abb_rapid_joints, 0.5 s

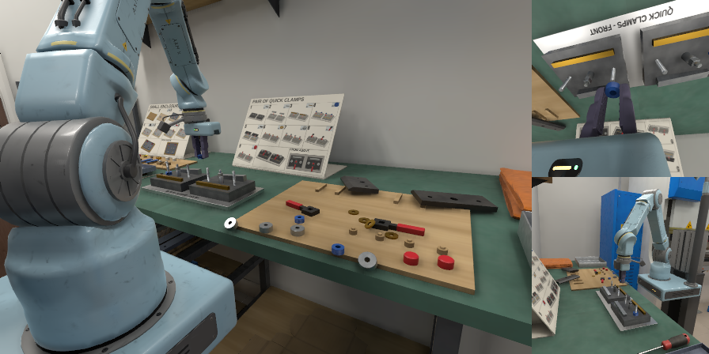R joints -30 31 3 106 -16 50 21, 474 264 125, 0 -1 -100, -1 100 -1, 19. Torso joints 538. Base. Camera -61 -343 267, 79 55 -28, 56 -83 -6
MoveAbsJ [-30.1,31.0,3.4,106.0,-16.3,50.3,21.4], vmax, fine, tool0;
g_MoveTo 18.7;
Set_torso [537.7];
Set_base [0.0,0.0,0.0];

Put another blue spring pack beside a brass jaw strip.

MoveAbsJ [-36.7,37.7,3.2,93.7,-18.2,57.0,25.8], vmax, fine, tool0;
g_MoveTo 13.0;
Set_base [0.0,0.2,0.0];
